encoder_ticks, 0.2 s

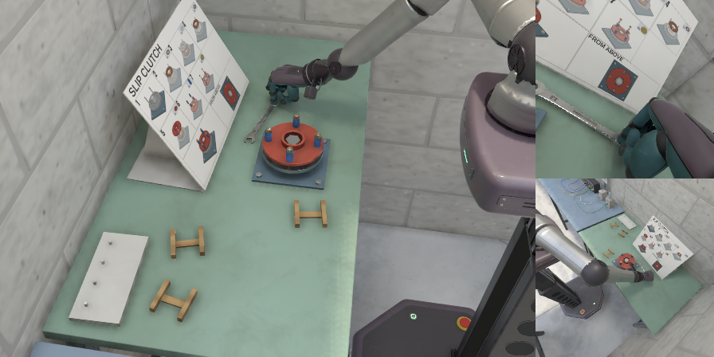R joints 72 95 36 71 -47 -17 -19, 546 -394 872, 28 -8 -96, 92 -27 29, 0, tips 21 44 81, 17 48 125, 7 43 74, -10 40 66, -22 39 60. Torso joints 929. Base. Camera 360 815 1875, 12 -68 -73, -99 -17 0
2872,3129,2459,2855,1509,1852,1833,0,21,44,81,17,48,125,7,43,74,-10,40,66,-22,39,60,929,0,0,2048

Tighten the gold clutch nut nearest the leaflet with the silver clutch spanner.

2878,3117,2436,2865,1544,1831,1826,0,21,44,81,17,48,125,7,43,74,-10,40,66,-22,39,60,929,0,0,2048
